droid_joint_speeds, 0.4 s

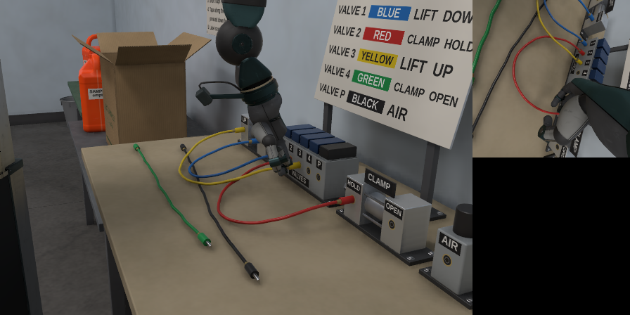R joints -12 69 117 -29 -79, 463 52 107, 33 -54 -78, 21 84 -49, 13, tips 18 27 106, 17 67 108, 6 43 74. Torso joints 935. Base. Camera 444 -746 406, -7 95 -32, 100 8 1

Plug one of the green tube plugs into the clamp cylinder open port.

[0.20, 0.15, 0.43, -0.92, 0.87, 0.86, 0.000, 0.000, 0.000, 0.000, 0.000, 0.000, 0.000, 0.000, 0.000, 0.000, 0.000, 0.000, 0.000]
